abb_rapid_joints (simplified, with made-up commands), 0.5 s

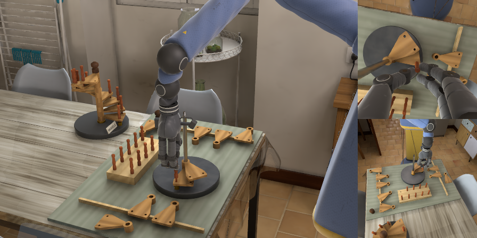R joints 111 12 -118 106 -61 15 73, 676 67 890, -4 1 -100, -34 94 3, 2, tips 0 -14 176, 15 13 179, -15 9 177. Torso joints 651. Base. Camera -166 1087 1735, 55 -69 -46, -79 -61 -3
MoveAbsJ [110.6,11.5,-118.1,106.2,-61.1,15.1,73.4], v10, fine, tool0;
g_MoveTo 2.1;
Set_thumb [0.0,-13.8,176.3];
Set_index [15.2,12.9,178.7];
Set_middle [-15.2,8.6,177.4];
Set_torso [650.8];
Set_base [0.0,0.0,0.0];

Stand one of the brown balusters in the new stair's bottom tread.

MoveAbsJ [109.6,11.3,-118.5,105.9,-60.9,14.3,73.2], v30, fine, tool0;
g_MoveTo 0.0;
Set_thumb [0.0,-10.9,174.9];
Set_index [15.2,7.0,176.7];
Set_middle [-15.2,8.3,177.2];
Set_base [0.0,-0.1,0.0];
